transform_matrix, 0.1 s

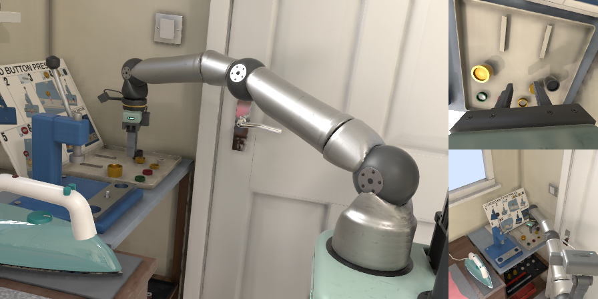R 677 -338 52, 0 0 -100, 27 -96 0, 43. Base. Camera 193 852 445, 17 -95 -28, -97 -21 11
matrix: 0.963 0.268 0.001 0.677 0.268 -0.963 -0.004 -0.338 0.000 0.004 -1.000 0.052; gripper: 0.043
base: 0.000 0.000 0.000

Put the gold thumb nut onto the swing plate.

matrix: 1.000 0.018 0.000 0.672 0.018 -1.000 -0.004 -0.349 0.000 0.004 -1.000 0.054
